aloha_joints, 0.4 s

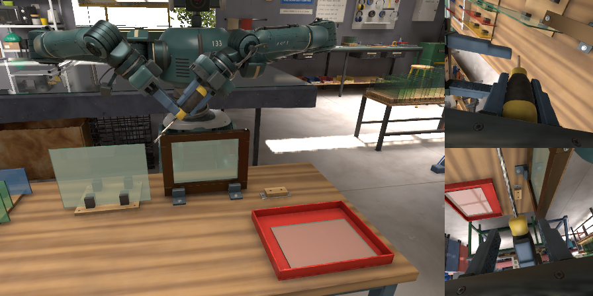R joints 103 47 -94 92 -47 72 -57, 476 -111 1082, -9 65 -76, -99 -14 0, 53. L joints 106 26 -98 97 117 -43 72, 470 -73 1080, 11 -70 -70, -9 70 -71, 29. Torso joints 381. Base. Camera 1179 -112 1279, -90 17 -41, 18 98 1
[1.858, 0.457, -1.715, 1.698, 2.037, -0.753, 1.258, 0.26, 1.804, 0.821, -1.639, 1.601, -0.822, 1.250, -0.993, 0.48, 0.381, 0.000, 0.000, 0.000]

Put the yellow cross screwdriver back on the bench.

[1.861, 0.457, -1.712, 1.697, 2.040, -0.757, 1.258, 0.01, 1.796, 0.797, -1.678, 1.631, -0.831, 1.180, -0.982, 0.48, 0.379, 0.000, 0.000, 0.000]
